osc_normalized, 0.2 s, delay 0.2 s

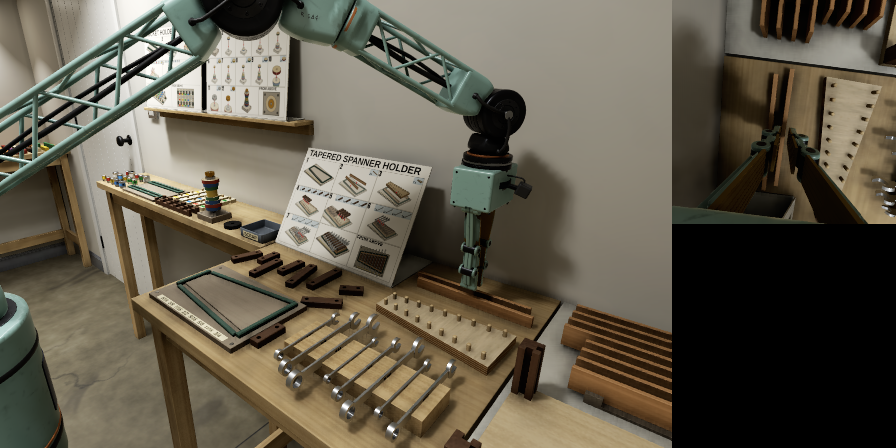R 797 -619 70, 0 1 -100, -100 1 1, 15. Base. Camera 12 -930 481, 70 62 -34, 66 -75 -1

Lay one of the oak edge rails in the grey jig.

[0.000, -0.005, -0.071, 0.000, 0.000, 0.000, 0.83, 0.000, 0.000, 0.000]
